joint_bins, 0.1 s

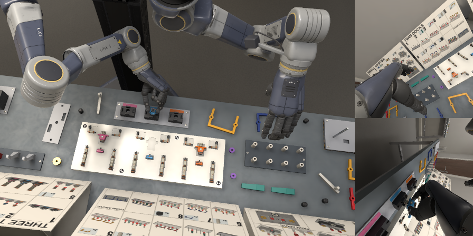R joints -35 88 -122 109 26 -83 52, 246 168 58, 76 -7 -65, -5 99 -16, 7, tips 15 32 124, 15 62 125, 6 45 63, -10 42 56, -22 42 51. L joints 93 65 -29 106 77 -115 -8, 309 480 280, 0 0 -100, -100 0 0, 96, tips 15 12 123, 21 -106 124, 4 -106 125, -13 -107 122, -28 -104 102. Torso joints 595. Base. Camera 628 273 1006, -36 -2 -93, -12 99 2

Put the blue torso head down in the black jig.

129 127 127 129 127 128 129 0 128 128 128 128 128 128 128 128 128 128 128 128 128 128 128 128 128 128 128 128 128 128 255 128 128 128 128 128 128 128 128 128 128 128 128 128 128 128 128 128 128 128
